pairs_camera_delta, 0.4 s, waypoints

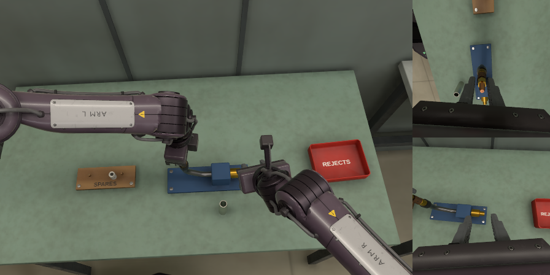R 118 72 889, -10 -15 98, 98 -20 7, 37. L -63 48 922, 2 43 90, 12 -90 42, 23. Base. Camera 1052, -2 -43 -90

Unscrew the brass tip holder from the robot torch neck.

R: position x=+0 y=-1 z=+0 rotation rx=+0.1 ry=+0.1 rz=+0.0 | L: position x=+0 y=+0 z=+0 rotation rx=+1.0 ry=+22.6 rz=+48.0 | base forward=+0 left=+0 turn_left=+0.0
